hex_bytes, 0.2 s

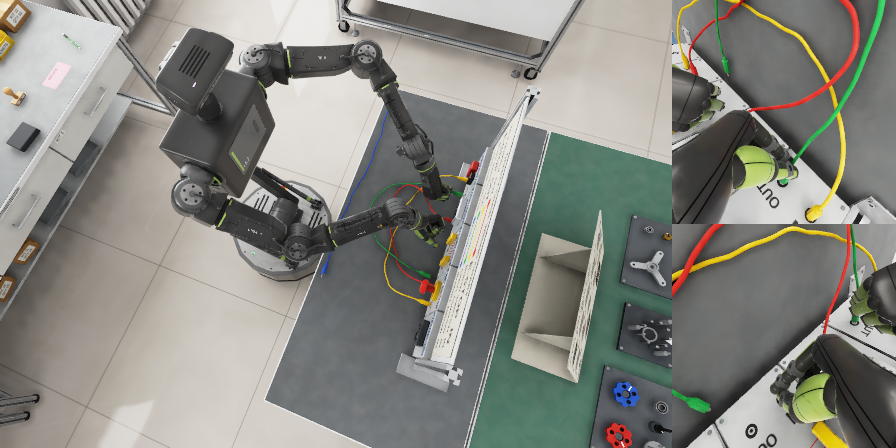R 227 1213 315, 51 56 -66, 43 50 75, 0, tips 10 44 121, 21 47 125, 7 44 68, -10 41 61, -21 40 55. L 283 1219 496, 81 58 4, 27 -43 86, 0, tips 16 -40 126, 17 -54 126, 6 -44 69, -10 -41 61, -21 -40 55. Base. Camera 1290, -7 95 30, 100 7 0

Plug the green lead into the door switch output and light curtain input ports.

8027FC7FB800800800FFF8008008008008008008008008008008008008008008007CF802834800800800FFF8008008008008008008008008008008008008008008007FB7FF801
